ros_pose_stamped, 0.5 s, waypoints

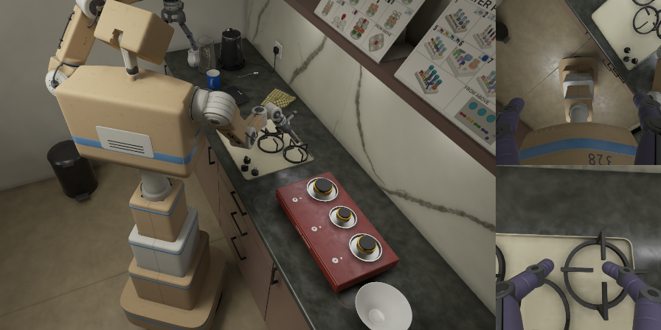R 507 -513 97, 34 -46 -82, -80 -60 0, 57, tips 0 -37 146, 0 36 146. L 347 -14 598, 0 0 -100, 0 -100 0, 126, tips 0 75 146, 0 -74 147. Base. Camera -925 -585 1333, 68 14 -72, 23 -97 3
right_pose: {position: {x: 0.5072, y: -0.5130, z: 0.0965}, orientation: {x: 0.855, y: -0.424, z: 0.268, w: 0.134}}
right_gripper: {position: 0.0573}
right_thumb: {thumb_x: 0.0000, thumb_y: -0.0375, thumb_z: 0.1459}
right_index: {index_x: 0.0000, index_y: 0.0364, index_z: 0.1463}
left_pose: {position: {x: 0.3467, y: -0.0137, z: 0.5979}, orientation: {x: -1.000, y: 0.000, z: 0.001, w: 0.001}}
left_gripper: {position: 0.1261}
left_thumb: {thumb_x: 0.0000, thumb_y: 0.0746, thumb_z: 0.1460}
left_index: {index_x: 0.0000, index_y: -0.0741, index_z: 0.1465}
base: {forward: 0.0000, left: 0.0000, turn_left: 0.000}

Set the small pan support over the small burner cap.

right_pose: {position: {x: 0.5067, y: -0.5124, z: 0.0653}, orientation: {x: 0.855, y: -0.424, z: 0.268, w: 0.133}}
right_gripper: {position: 0.0578}
right_thumb: {thumb_x: 0.0000, thumb_y: -0.0378, thumb_z: 0.1461}
right_index: {index_x: 0.0000, index_y: 0.0367, index_z: 0.1464}
left_pose: {position: {x: 0.3468, y: -0.0138, z: 0.5979}, orientation: {x: -1.000, y: 0.000, z: 0.000, w: 0.001}}
